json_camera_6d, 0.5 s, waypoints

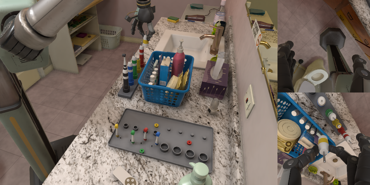R 35 -272 942, 9 68 72, -59 -55 59, 16, tips 0 -18 144, 23 78 145, 0 16 145, -23 88 140. L -347 -448 1040, 0 77 64, 42 58 -70, 126, tips 0 76 145, 23 -74 147, 0 -74 147, -23 -74 147. Base. Camera 670, 0 -77 -64
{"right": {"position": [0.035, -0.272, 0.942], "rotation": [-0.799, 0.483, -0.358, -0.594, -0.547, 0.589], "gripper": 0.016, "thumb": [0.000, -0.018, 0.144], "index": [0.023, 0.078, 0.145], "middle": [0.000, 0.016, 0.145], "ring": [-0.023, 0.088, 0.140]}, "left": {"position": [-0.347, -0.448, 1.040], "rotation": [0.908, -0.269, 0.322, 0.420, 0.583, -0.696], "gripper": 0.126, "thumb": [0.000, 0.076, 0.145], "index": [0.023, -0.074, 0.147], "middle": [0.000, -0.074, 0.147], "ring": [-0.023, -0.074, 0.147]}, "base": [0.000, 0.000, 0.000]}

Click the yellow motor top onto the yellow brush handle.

{"right": {"position": [-0.006, -0.273, 1.033], "rotation": [-0.756, 0.522, -0.395, -0.649, -0.523, 0.552], "gripper": 0.001, "thumb": [0.000, 0.010, 0.128], "index": [0.023, 0.077, 0.145], "middle": [0.000, -0.024, 0.119], "ring": [-0.023, 0.088, 0.141]}, "left": {"position": [-0.348, -0.448, 1.041], "rotation": [0.908, -0.270, 0.322, 0.420, 0.583, -0.696], "gripper": 0.126, "thumb": [0.000, 0.076, 0.145], "index": [0.023, -0.074, 0.147], "middle": [0.000, -0.074, 0.147], "ring": [-0.023, -0.074, 0.147]}, "base": [0.000, 0.000, 0.000]}
